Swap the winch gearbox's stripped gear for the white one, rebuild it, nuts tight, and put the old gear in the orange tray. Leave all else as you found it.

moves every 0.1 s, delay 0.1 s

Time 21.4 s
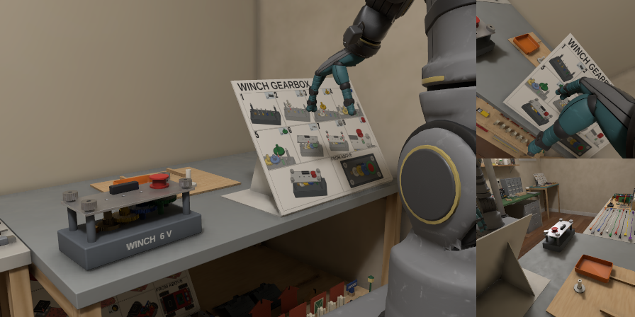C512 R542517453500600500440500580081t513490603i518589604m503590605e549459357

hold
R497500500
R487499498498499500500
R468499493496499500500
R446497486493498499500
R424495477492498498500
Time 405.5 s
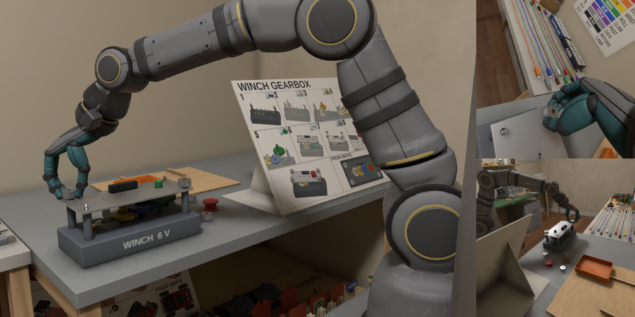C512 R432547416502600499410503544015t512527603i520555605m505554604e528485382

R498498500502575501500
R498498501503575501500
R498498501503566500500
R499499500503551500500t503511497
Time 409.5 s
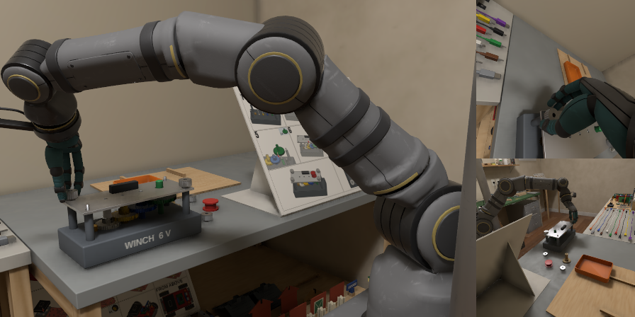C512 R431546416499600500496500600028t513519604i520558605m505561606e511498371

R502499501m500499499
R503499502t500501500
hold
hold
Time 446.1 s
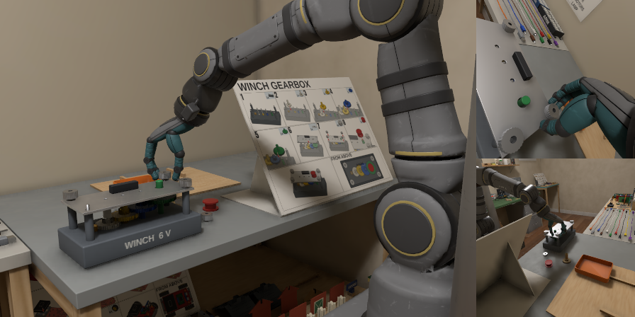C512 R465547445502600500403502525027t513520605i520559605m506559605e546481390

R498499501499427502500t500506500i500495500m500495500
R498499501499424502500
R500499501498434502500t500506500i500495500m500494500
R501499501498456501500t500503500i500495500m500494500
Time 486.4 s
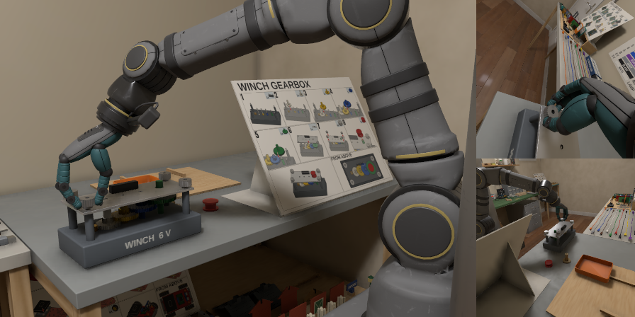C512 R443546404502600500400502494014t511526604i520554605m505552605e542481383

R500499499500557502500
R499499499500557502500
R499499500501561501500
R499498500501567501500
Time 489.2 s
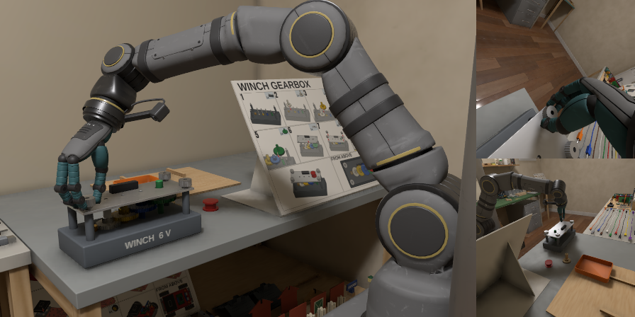C512 R443546403500600500441500419017t512522605i521552606m506552606e529488395

R502500501500570500500t502517495i499495498m499494497
R502500501500573500500t503519494i498493497m499492496
R501499501500569501500
R501499500500563501500i498492497m500491496
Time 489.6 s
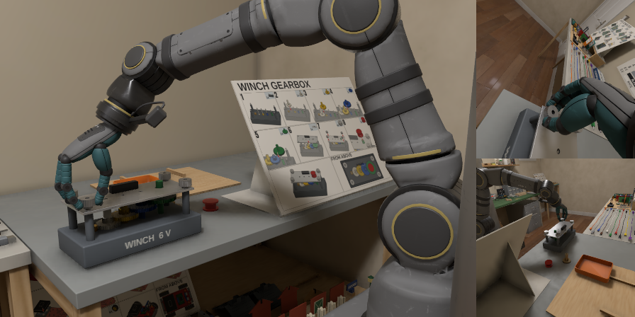C512 R443546404502600501402502479015t512526604i520553605m505553605e541481385

R500499500500559502500t503515495
R500498500500557501500i499490497m500490496
R500498500500557501500
R500498501501562501500
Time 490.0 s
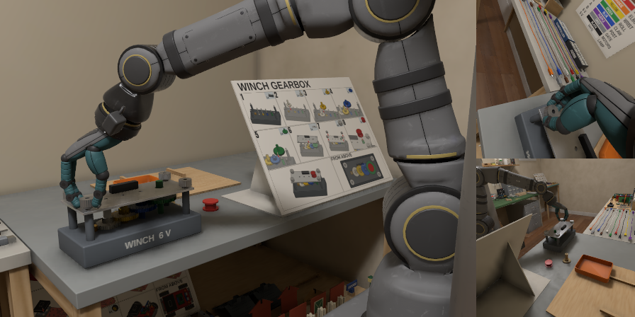C512 R444546403502600499410502543015t512527604i520554605m505554605e542480380

R500498501502568501500
R499498501502574501500
R500498501502575501500
R500498501502568500500
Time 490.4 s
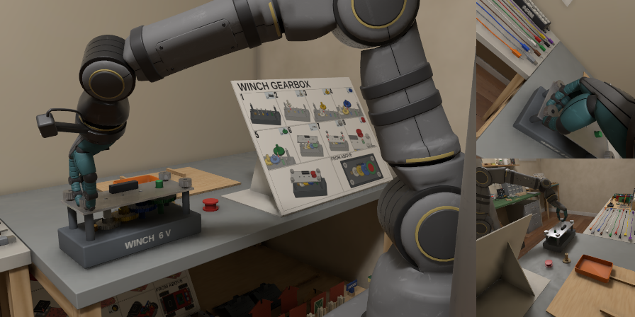C512 R443546403501600498461502592014t513526604i521553605m505553605e531484378

R501498501502554500500t502514496i498493498m500492497
R501498501502518500500t501506499i499497499m500497499
R501498501501479500500t501500500i500501500m500501500
R501499501500447500500t500499500i500501500m500501500
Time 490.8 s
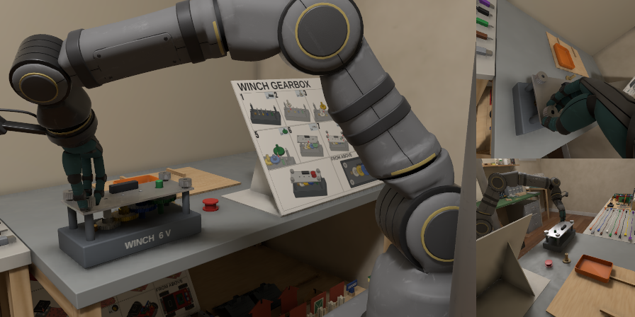C512 R443546404500600500509500600016t512524605i520553605m505553606e523488376

R501499500500432500500i500502500m500502500
R501500500500428500500t499499500i500503500m500503500
R501500499500428500500t500497500i500505500m500505500
R501499500500432501500
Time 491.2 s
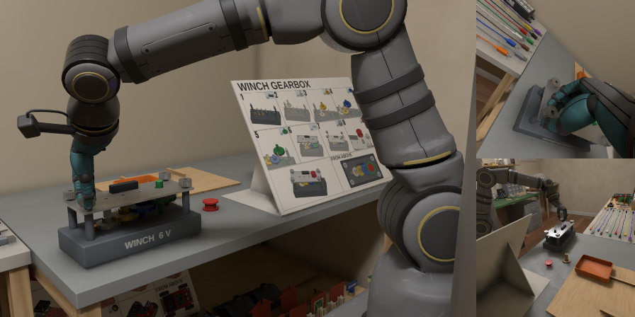C512 R443546403501600499451501587020t513523605i521555605m505555606e535483379

R501498501500436501500
R500498503500441502500
R499498503500442502500
R498498503500441502500
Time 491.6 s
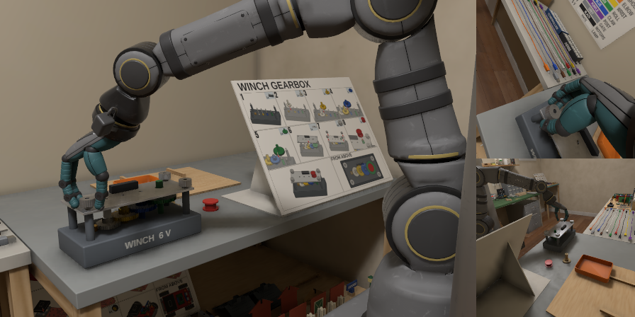C512 R444546403502600500403502525027t513520605i521559605m505559606e543480382

R498498502499437502500
R498498501498432502500e469514528
R499498501498427502500t500507500i499495500m501494500
R499499500498424501500
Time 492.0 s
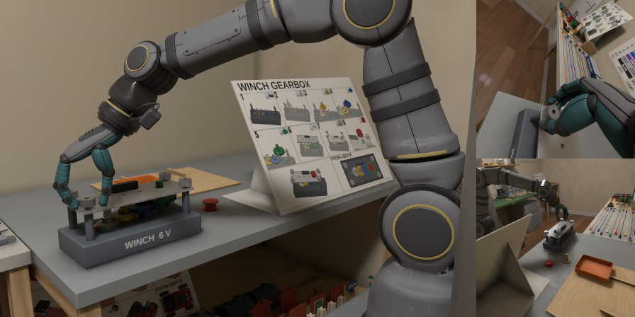C512 R444546403502600501409502458026t513520605i521559605m505559606e535484390

R500499501498434501500t500507500i500495500m500494500
R500500501498456500500t500501499i500495500m500494499
Ri500495500m500499499
R501500501t499506499i500499500m500498499
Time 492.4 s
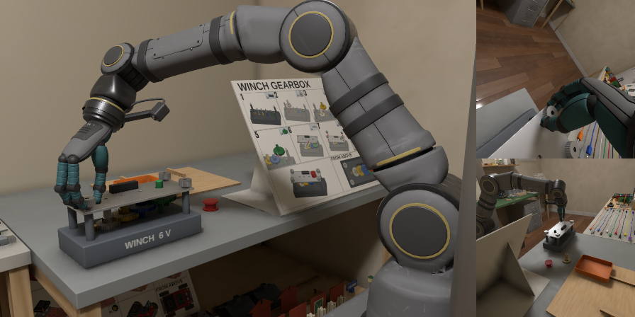C512 R443546403500600501454501411017t514523605i520553606m506553606e524492398

Rt500513497i499498499m500496498
Rt501519495i499495498m499493498
R501500500500501500500t501519493i499492497m499491496
R500499500500510500500t501518494i499492497
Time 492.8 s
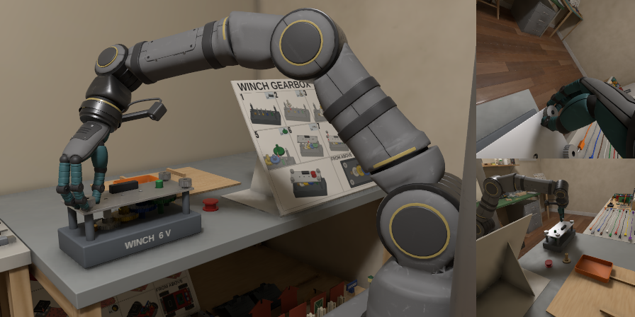C512 R443546404500600500457500410015t513526605i520553605m505553606e523492398

R500499501500523500500
R500499501500541500500
R500499501500558501500
R501499501500569501500
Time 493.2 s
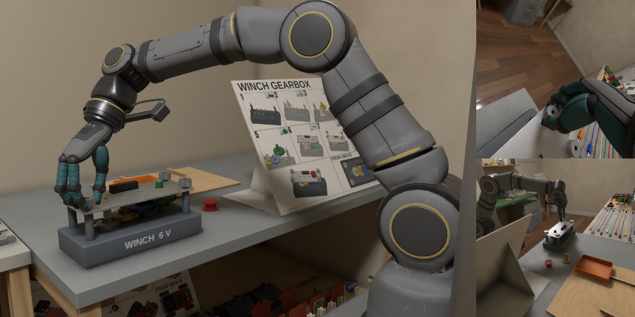C512 R443546404501600500440501420015t513526605i520553605m505553605e527489396

R501500501500573501500
R501500501500570500500
R501499501500564501500
R501499501500559501500
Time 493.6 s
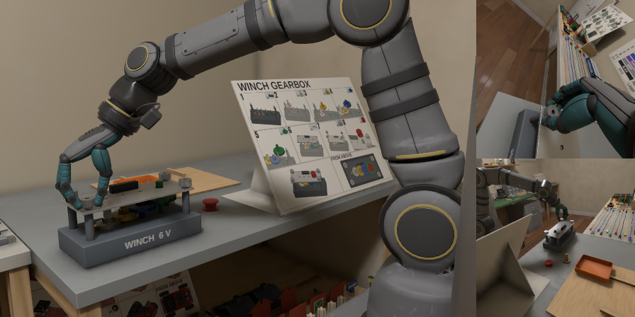C512 R443546404502600500400502493014t513526605i521553605m505553605e542481383

R500499501500557501500
R500499501501556501500
R500499501501560501500
R500499502502566500500
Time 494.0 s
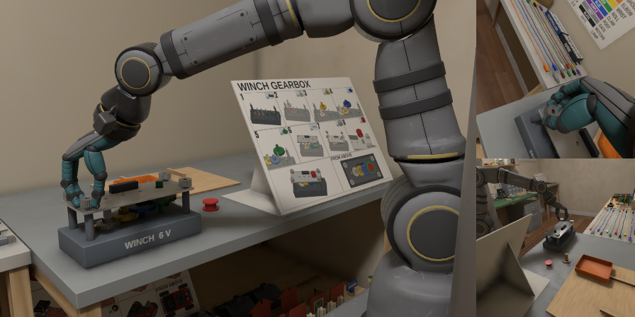C512 R444546403501600498415502553014t513527604i521553605m505554605e542481380

R500499502502572500500
R500499502502575500500
R500499502502570500500
R501499502502559500500
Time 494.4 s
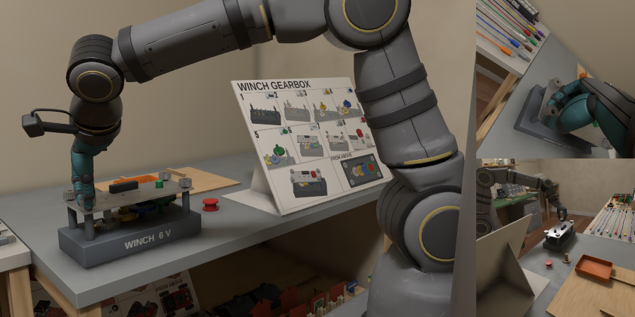C512 R443546403500600498466502594014t513526605i521553605m505553605e532484377

R501499502502530499500t501509498i499496499m500495499
R501499502501490499500t500501500i500501500m500501500
R501499502500455500500t500499500
R501499501500434500500i500502500m500502500
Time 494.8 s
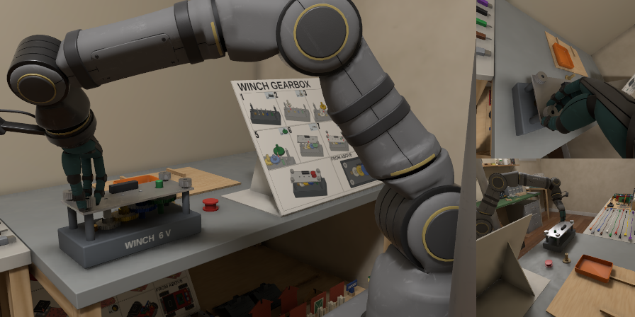C512 R443546404500600500502500600017t514524605i521554605m505554605e525487376

R502499501500427500500t499499499i500503500m500503500
R502499500500427500500t499499499i500504500m500503500
R501499500500430501500t499496499i500504500m500504500
R501499501500435501500
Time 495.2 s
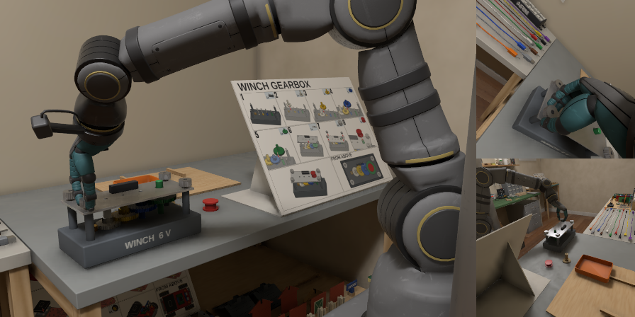C512 R444546403502600499432502573022t513522604i521557605m505557605e540481380

R500498502501439502500
R500498503500441502500t500499500
R499498503500441502500m501500500
R498498502499438502500
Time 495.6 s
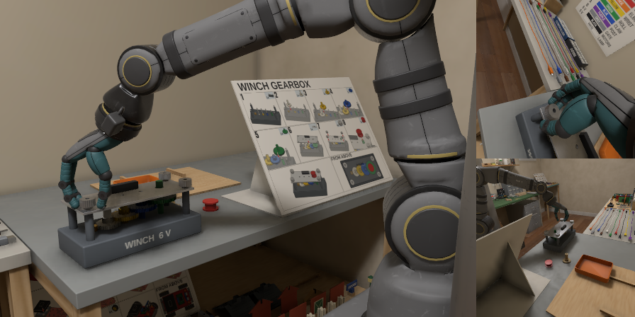C512 R444547403503600500401503515027t513519604i521559605m505559605e542481383

R498498501499433503500
R498498501498428502500t500503500i499497500m500496500
R498498501498425502500t500504500i499496500m500495500
R499498502498431502500t500504500i500496500m500495500e455532534
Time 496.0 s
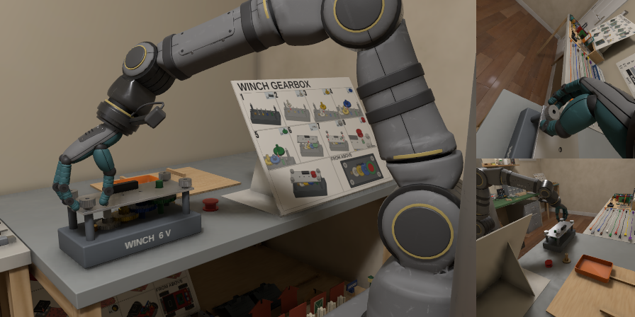C512 R444546403502600501416502445025t513520604i520558605m506557605e532485392

R500499502498461502500t500504500i500496500m500495500
R501499501499498501500i500496500m500495500
R501499500500534500500t500501500i500499500m500500499
R501499500500557500500t500505499i500498499m500497498
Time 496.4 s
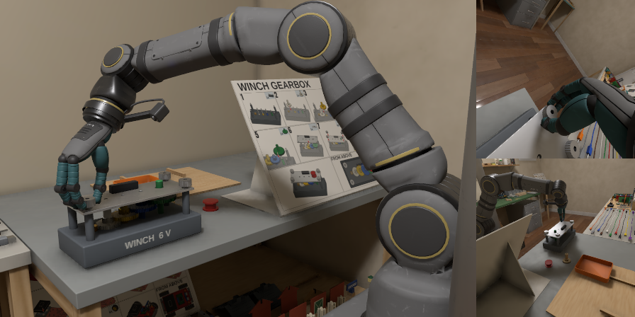C512 R443546404500600500446500416018t513523604i520554605m506553606e526490397

R501500501500569500500t501511497i499496498m499494497
R502500501500573501500t502516495i499494498m499492497
R502499501500569501500
R501499501500564502500i499493498m500491497
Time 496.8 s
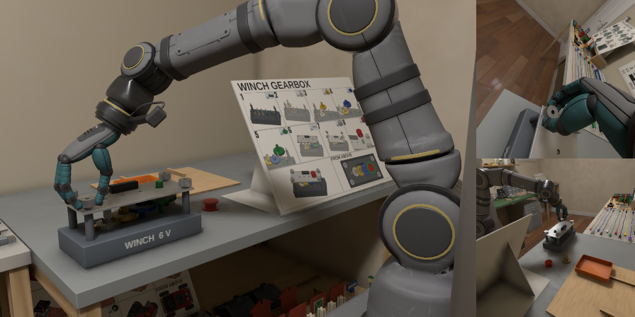C512 R443546404502600500403502478015t512526604i520553605m505553605e540481385

R501499500500559502500
R500499500501557501500t502512496
R500498500501556501500i498492498
R500498501501561501500
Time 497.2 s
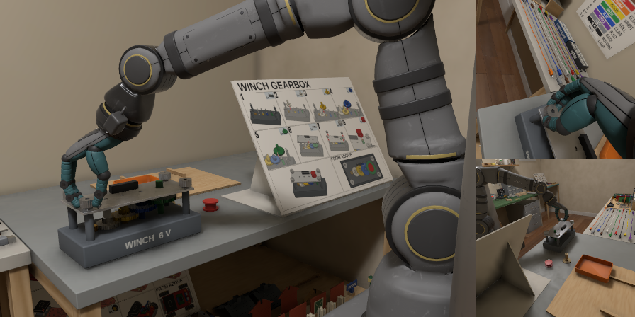C512 R444546404502600499409502542015t513526604i520554605m505553605e542480380

R500498501502567501500
R499498501502573501500
R500498501502575500500
R500498501502568500500
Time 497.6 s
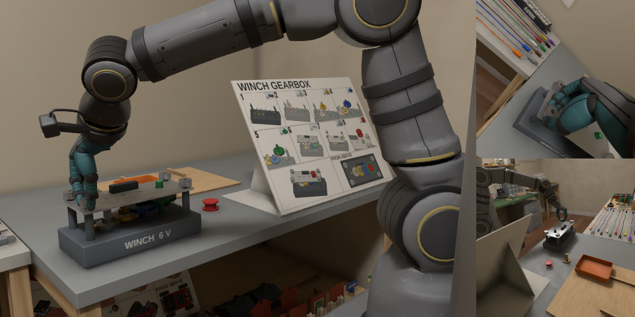C512 R443546404501600498460502591015t513525604i520553605m505552605e531484377

R501498501502556500500t501513496i499494498m500493497
R501499501501522500500t501506499i500498500m500497499
R500499501501483500500t501500500i500501500m500501500
R501499501500450500500t501500500i500502500m500501500
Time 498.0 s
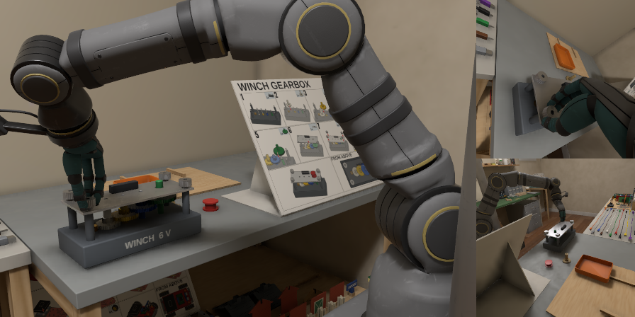C512 R443546404500600500510500600016t513524604i520553605m506552605e523489376

R501499500500432500500t500499500i500502500m500502500
R501499500500427500500t499499500i500503500m500503500
R501499500500427500500t499497500i500503500m500504500
R501499500500431501500t500498500
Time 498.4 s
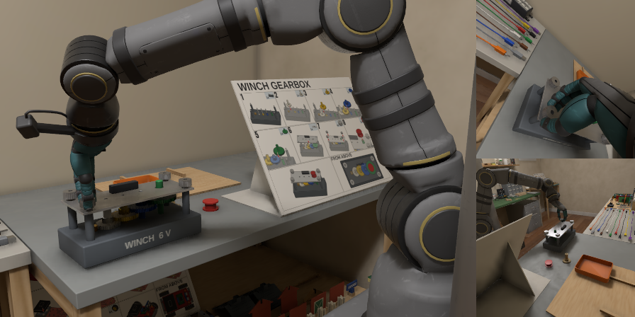C512 R443546404501600499444501583021t513522604i520556605m506555605e538482379

R501499501500436501500t500499500i500502500m500503500
R500498502500441502500
R499498503500442502500
R499498503500441502500
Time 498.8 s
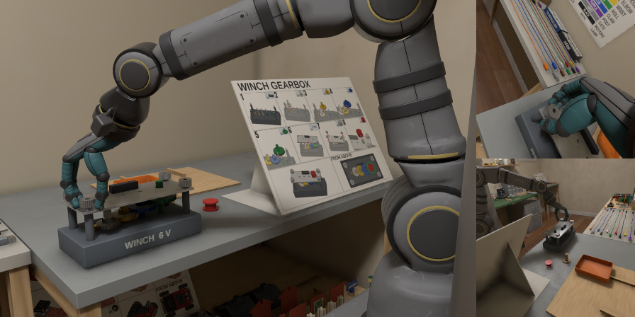C512 R444547403502600500404502527026t513520604i520558605m506559605e543480382

R498498502499438502500
R498498501499432502500t500499500
R498498500498428502500t500505500i500496500m500495500
R499499500498424502500
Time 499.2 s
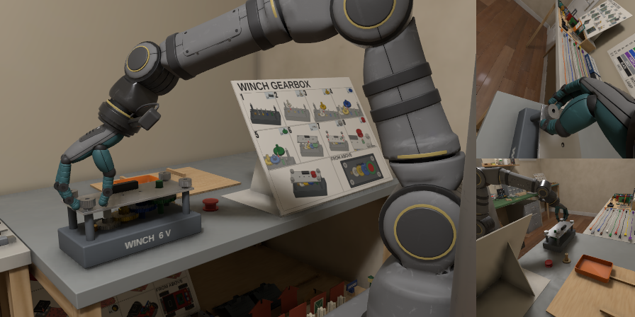C512 R444546404502600502408502460026t513520604i520558605m506559605e535484390

R500499501498432501500i500496500m500494500
R501500501498453501500t499499500i500495500m500494500
Rm500499500e480515510
R501500501t500503499i500499500m500498499
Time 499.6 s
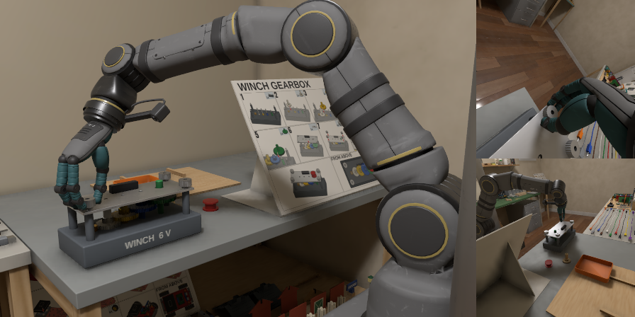C512 R443546404500600501454501411018t513523605i520554606m505553606e524492399

Rt501510498i499497499m500496498
Rt501516496i499494498m499492497
R501499501t501516495i499492497m499491496
Ri499491497m500490496
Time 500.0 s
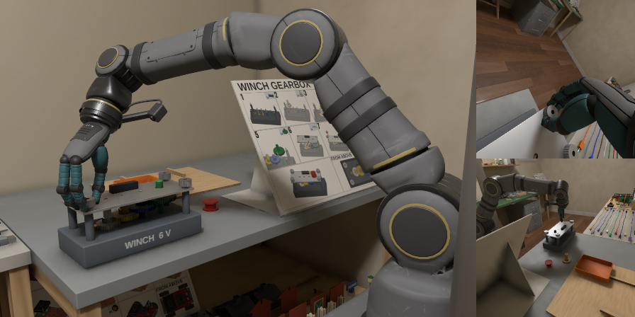C512 R443546404500600500458500409015t513525604i520553605m505553606e523492398

R501499501500509500500t501511497i499494498m500492497
R501499501500521500500t501510497m500493497
R501499500500540500500
R501499501500557500500
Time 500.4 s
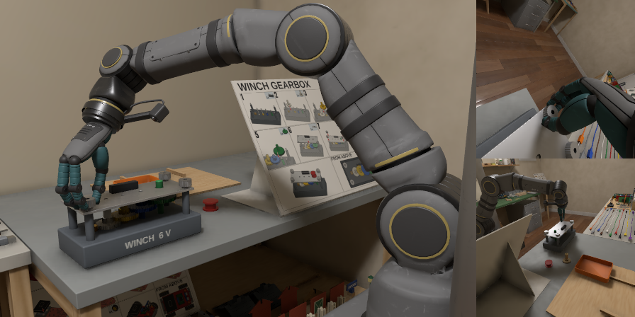C512 R443546404500600500442500419015t513525604i520553605m505553605e527489396

R501499501500568500500t501513496i499494498m500492497
R502499501500573500500t501515496i499493498
R502499501500570500500t502516495m500491496
R502499501500565501500
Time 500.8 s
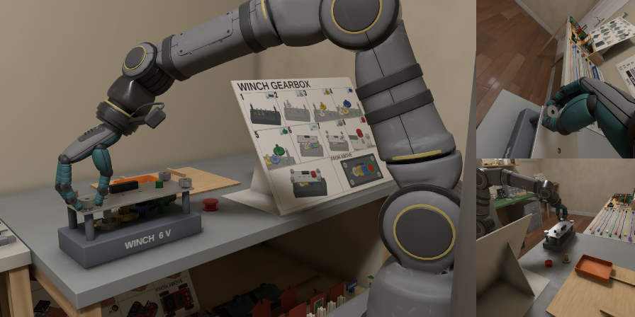C512 R443546404502600500402502481015t512526604i521553605m506553606e540482385

R501499501500560501500i498492497
R501499500500557502500i498491497m499489496
R500499500501556501500
R500499501501559501500
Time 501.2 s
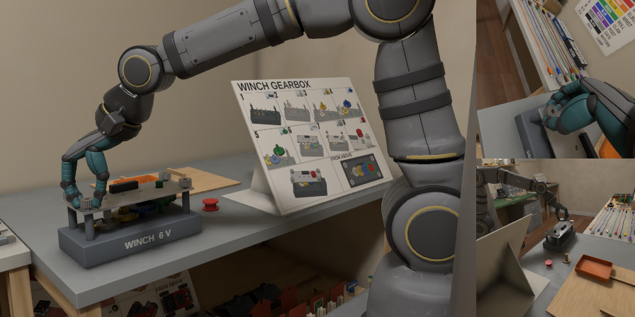C512 R444546404501600499410502544015t513526604i521554605m506554606e543480380

R500499501502565500500
R500499502502572501500
R500499502502575500500
R500498502502571500500
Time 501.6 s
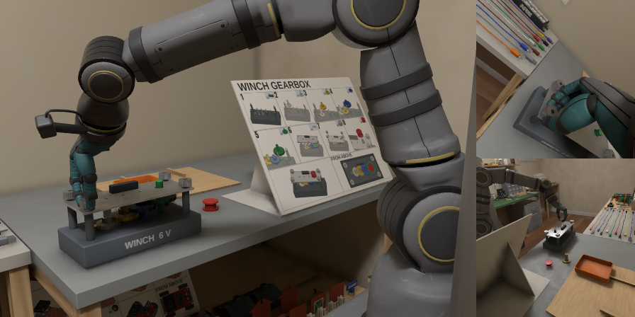C512 R443546404500600498464502593015t513525604i520553605m506552605e533484378

R500499501502560500500
R501499501502534500500t501509498i499496499m500495498
R501499501501494500500t500501500i500501500m500499500
R501499501500459499500t501500500i500502500m500501500
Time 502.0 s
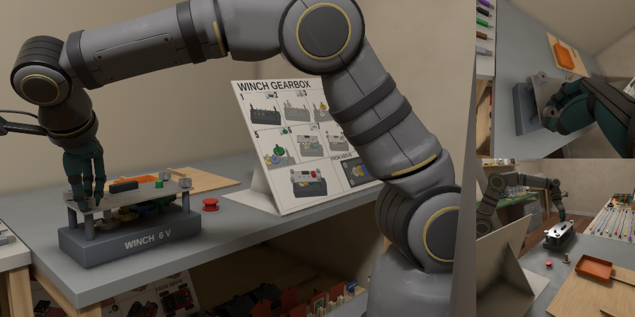C512 R443546404499600500511500599016t512524605i520552605m506552606e522489376

R501499501500436499500t501499500i500502500m500502500
R501499500500428500500i500503500m500503500
R501499500500427500500t499498499i500503500m500503500
R501499500500430501500t499496499i500504500m500505499
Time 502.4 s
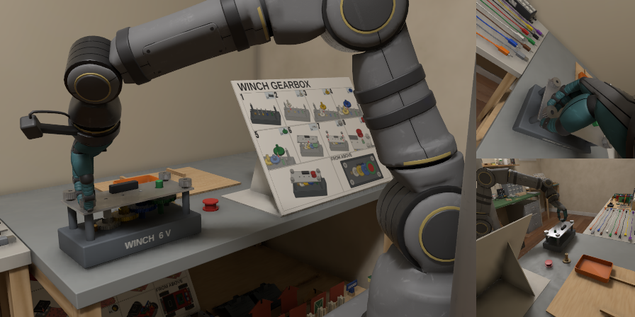C512 R443547404501600499440502580021t513522605i520556605m506555606e537482379

R501499501501435501500t499497499
R500498502501439502500t500499500m500503500
R500498503500441502500
R499498503500441502500
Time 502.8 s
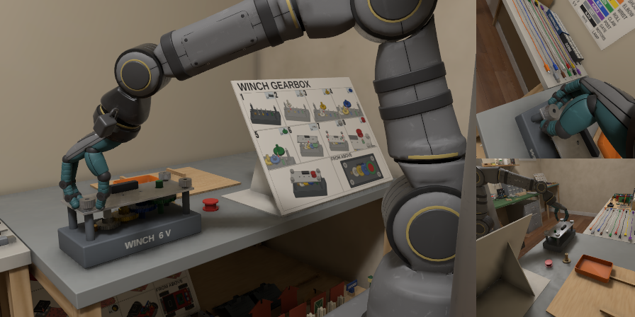C512 R444547403502600500403502524027t513520604i520559605m506559605e543480382

R499498502499439502500
R498498501499434502500
R498498501498429502500t500502500i500498500m500497499
R498498500498425501500t500504500i500496500m500494499
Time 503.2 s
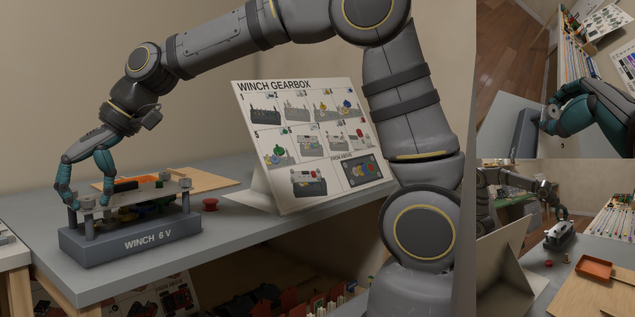C512 R444547404502600501406502465027t513520604i520559605m506560605e539482386

R499498501498429501500i500496500m500495500e453532535
R500499501498458501500t500504500i500496500m500496500
R501500501499494501500t500503500i500496500m500496500
R501500500499531500500t500499500i499500500m499500500
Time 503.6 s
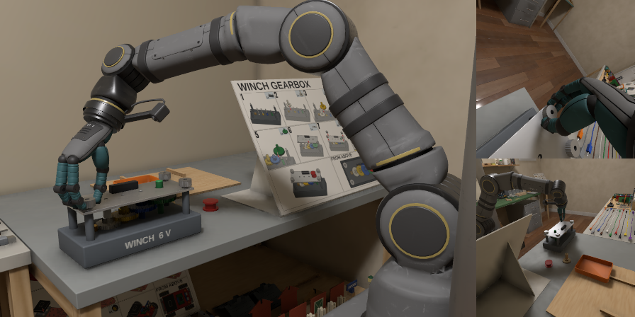C512 R443546404500600500446500416018t513524604i521554605m506554605e526490396

R502500501500555500500t500505499i499498499m500498499
R501499501500568500500t501511497i499495499m500495498
R502499501500573500500t502516495i499493498m500493497
R501499501500570501500t502514496
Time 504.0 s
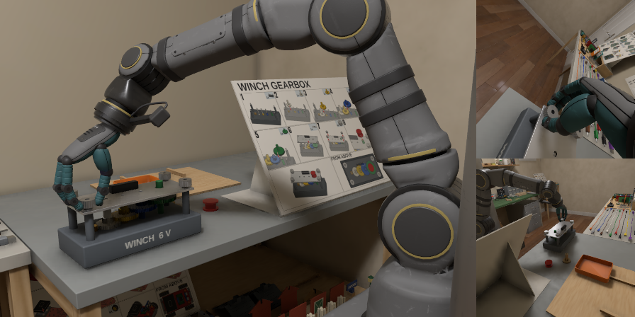C512 R443547404501600501410501457016t512525604i520554605m506554605e534484390

R501499501500564501500t502514496i499492498m499491497
R501498500500559502500t502513496
R500498500500557502500
R500498500501556501500i498491497
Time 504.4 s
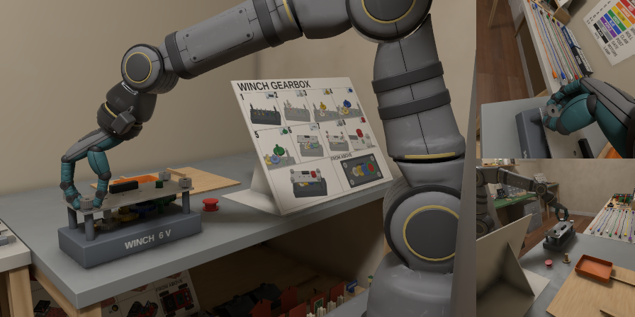C512 R444547404501600499406502533015t512527604i521554606m505553605e543480381

R500498501501560501500
R499498501502566500500
R500498502502573500500
R500498502502576500500
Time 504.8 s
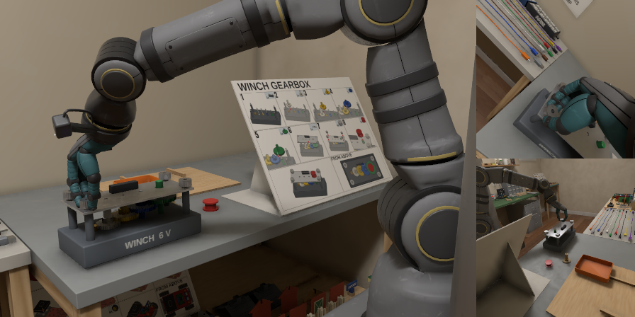C512 R443547404501600498448502586015t513526604i520554605m505553605e536482378

R500498502502570500500
R500498501502558500500m500494497
R501498501502526500500t501507498i499497499m500497499
R501498501501486500500t500501500i500501500m500501500
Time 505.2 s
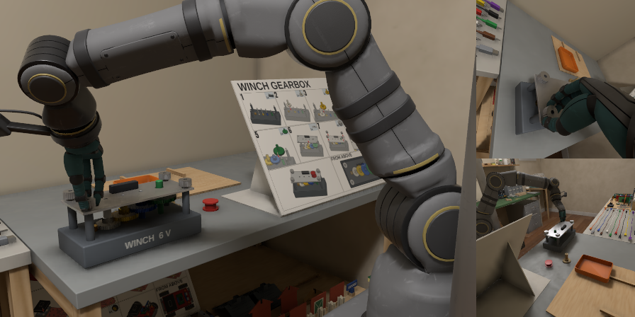C512 R443546404500600499508501600015t512525604i520553605m505552605e523488376

R501498501501452500500t501500500i500502500m500501500
R501499501500434500500t501499500i500502500m500502500
R501499501500428500500t500499500i500503500m500502500
R501500500500428500500t499498500i500504500m500504500
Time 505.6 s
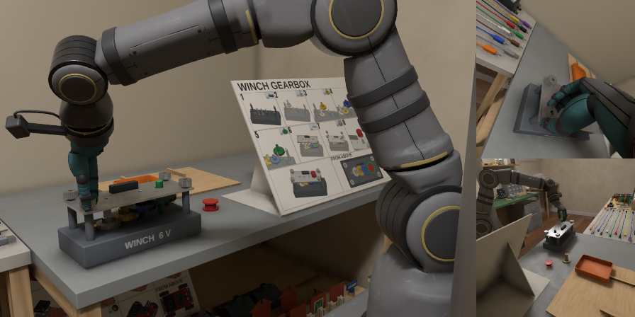C512 R443546404501600499454501589020t513522604i520555605m505554605e534483378

R501499500500430501500t499497500
R501499501501435501500t500498500m500503500
R500498502501440502500
R500498503500442502500
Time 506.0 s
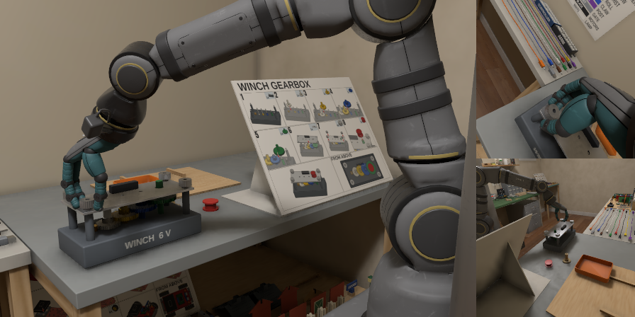C512 R444547403502600500406502535025t513520604i520558605m505558605e543480381

R499498503500441502500m501501500
R498498502499438502500
R498498501499433502500
R498498500498428501500t500504500i500497500m500496500
